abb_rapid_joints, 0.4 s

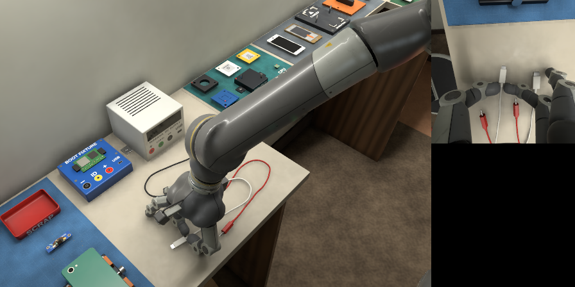R joints 46 54 68 117 131 -52 -100, 567 110 6, 12 20 -97, 98 -20 8, 5, tips 0 -17 158, 30 94 176, 0 11 160, -30 117 164. Torso joints 669. Camera 251 394 754, 43 -52 -74, -77 -64 0
MoveAbsJ [46.1,54.4,68.3,116.7,131.4,-52.1,-100.2], vmax, fine, tool0;
g_MoveTo 4.7;
Set_thumb [0.0,-17.4,157.9];
Set_index [30.3,94.3,176.3];
Set_middle [0.0,10.6,160.4];
Set_ring [-30.3,116.9,163.7];
Set_torso [669.1];

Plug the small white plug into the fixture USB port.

MoveAbsJ [46.2,54.9,68.3,116.3,132.3,-52.6,-100.6], vmax, fine, tool0;
g_MoveTo 10.6;
Set_thumb [0.0,-19.3,158.0];
Set_index [30.3,122.1,158.9];
Set_middle [0.0,16.7,160.5];
Set_ring [-30.3,125.1,156.6];
